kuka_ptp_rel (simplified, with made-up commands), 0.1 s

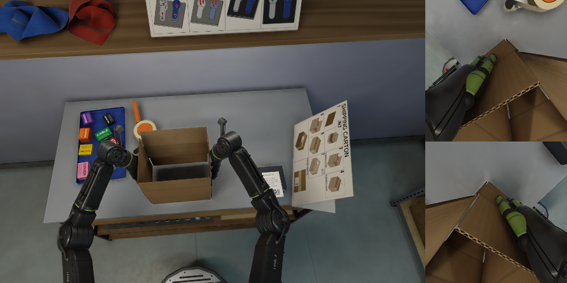R joints 77 23 -52 62 84 -98 125, 598 -85 224, 0 88 -48, 0 -48 -88, 29, tips 55 104 74, 27 143 97, 4 153 102, -18 145 98, -40 123 85. L joints 75 20 -47 64 79 -101 129, 593 64 228, 1 -88 -48, 1 -48 88, 29, tips 55 -104 74, 27 -143 96, 5 -153 102, -18 -145 97, -40 -123 85. Torso joints 458. Base. Camera 189 -111 1237, 44 -4 -90, -8 -100 1

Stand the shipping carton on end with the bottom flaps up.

R: PTP_REL {A1 -0.16, A2 0.40, A3 0.12, A4 1.07, A5 0.11, A6 -0.08, A7 0.57}
R: GRIP(29.5)
L: PTP_REL {A1 -0.17, A2 0.32, A3 0.12, A4 1.02, A5 0.10, A6 -0.13, A7 0.58}
L: GRIP(29.5)
L: SET_index({index_x -0.1, index_y -1.6, index_z -0.5})
L: SET_ring({ring_x 0.0, ring_y -0.4, ring_z -0.9})
SET_base({forward 17.3, left 0.1, turn_left -0.29})
